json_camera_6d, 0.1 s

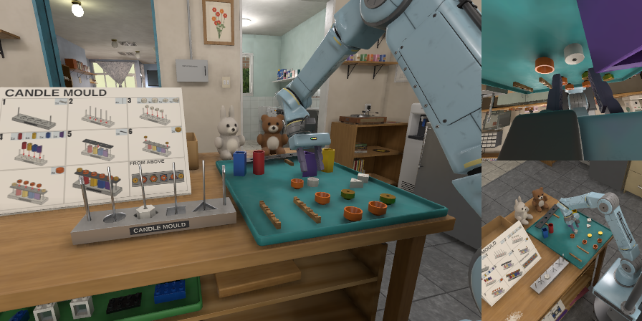R 170 17 614, 12 97 -21, 97 -7 23, 37. Base. Camera 232, -1 -97 -25
{"arm": {"position": [0.170, 0.017, 0.614], "rotation": [-0.214, 0.227, 0.950, 0.970, -0.068, 0.234], "gripper": 0.037}, "base": [0.000, 0.000, 0.000]}

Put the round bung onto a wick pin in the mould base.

{"arm": {"position": [0.175, 0.017, 0.616], "rotation": [-0.212, 0.226, 0.951, 0.970, -0.071, 0.233], "gripper": 0.037}, "base": [0.000, 0.000, 0.000]}
